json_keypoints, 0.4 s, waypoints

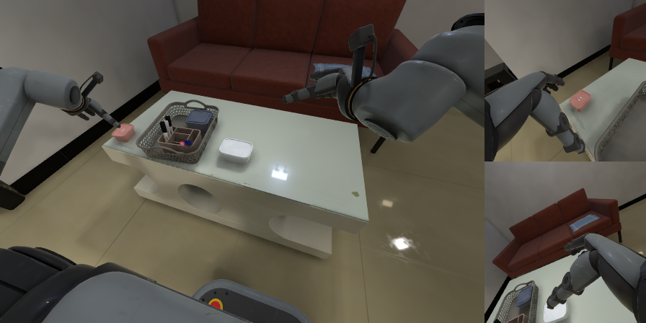R 548 14 351, 38 80 -47, 90 -44 0, 96, tips 17 -13 122, 29 106 124, 6 107 125, -18 107 121. L 500 642 175, 38 -5 -93, -27 -96 -5, 96, tips 17 20 118, 30 -114 119, 6 -115 120, -19 -115 116. Camera 125 24 549, 64 20 -74, 30 -95 0
{"right": {"points": [501.5, -81.6, 407.0, 495.3, 39.1, 350.9, 599.7, -11.5, 350.4], "thumb": [16.8, -12.7, 121.9], "index": [29.1, 105.9, 123.5], "middle": [5.6, 107.0, 124.6], "ring": [-18.0, 106.8, 121.1]}, "left": {"points": [454.9, 648.7, 286.1, 484.6, 586.5, 171.9, 515.4, 698.2, 178.1], "thumb": [17.0, 20.3, 117.7], "index": [30.0, -114.1, 119.3], "middle": [5.6, -115.3, 120.5], "ring": [-18.8, -114.7, 116.2]}}

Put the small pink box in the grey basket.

{"right": {"points": [501.5, -81.7, 407.3, 495.3, 39.1, 351.3, 599.7, -11.4, 350.8]}, "left": {"points": [585.6, 703.7, 218.9, 591.0, 663.0, 92.1, 591.4, 777.9, 108.4], "thumb": [17.0, 21.1, 117.3], "index": [29.6, -114.5, 119.1], "middle": [5.6, -115.5, 120.5], "ring": [-19.2, -114.7, 116.0]}}
